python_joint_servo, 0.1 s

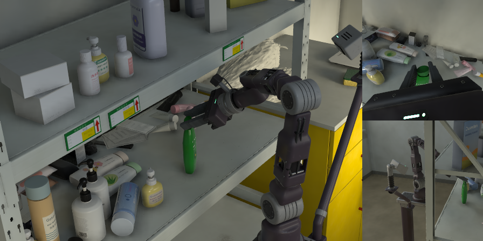R joints 24 -13 -3 122 61 35 79, 469 -68 1230, 84 13 -52, 36 -86 35, 33. Camera -519 1121 2068, 57 -67 -48, -78 -63 -5
arm.servo_j([0.415, -0.235, -0.056, 2.129, 1.058, 0.604, 1.370])
arm.gripper.move(0.033)

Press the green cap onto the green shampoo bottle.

arm.servo_j([0.410, -0.226, -0.066, 2.135, 1.076, 0.600, 1.345])
arm.gripper.move(0.000)
